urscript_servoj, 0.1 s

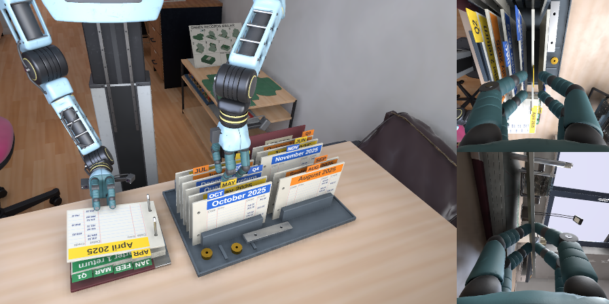R joints 6 -8 -36 28 35 62 -30, 464 -47 807, 99 12 4, -6 12 99, 0, tips 18 -7 130, 19 7 131, -19 8 130, -19 -7 130. L joints 92 38 -123 77 -80 59 46, 535 252 944, 0 0 -100, 98 18 0, 16, tips 18 16 130, 19 -16 131, -19 -17 131, -19 16 131. Torso joints 832. Base. Camera 1111 73 1438, -77 23 -59, 25 97 6
servoj([0.1070, -0.1396, -0.6365, 0.4845, 0.6035, 1.0808, -0.5188]) # right
rq_move(255) # right
set_thumb([0.018, -0.007, 0.130]) # right
set_index([0.019, 0.007, 0.131]) # right
set_middle([-0.019, 0.008, 0.130]) # right
set_ring([-0.019, -0.007, 0.130]) # right
servoj([1.6124, 0.6624, -2.1484, 1.3487, -1.4000, 1.0384, 0.8104]) # left
rq_move(219) # left
set_thumb([0.018, 0.016, 0.130]) # left
set_index([0.019, -0.016, 0.131]) # left
set_middle([-0.019, -0.017, 0.131]) # left
set_ring([-0.019, 0.016, 0.131]) # left
set_torso([0.832])
set_base([0.000, 0.000, 0.0000])

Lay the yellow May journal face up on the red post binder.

servoj([0.1067, -0.1405, -0.6374, 0.4846, 0.6018, 1.0804, -0.5220]) # right
set_thumb([0.018, -0.002, 0.127]) # right
set_index([0.019, -0.004, 0.125]) # right
set_middle([-0.019, -0.002, 0.124]) # right
set_ring([-0.019, 0.003, 0.125]) # right
servoj([1.5943, 0.6536, -2.1487, 1.3299, -1.4007, 1.0263, 0.8038]) # left
rq_move(236) # left
set_thumb([0.018, 0.012, 0.130]) # left
set_index([0.019, -0.012, 0.131]) # left
set_middle([-0.019, -0.012, 0.131]) # left
set_ring([-0.019, 0.012, 0.131]) # left
set_base([0.000, 0.000, -0.0002])
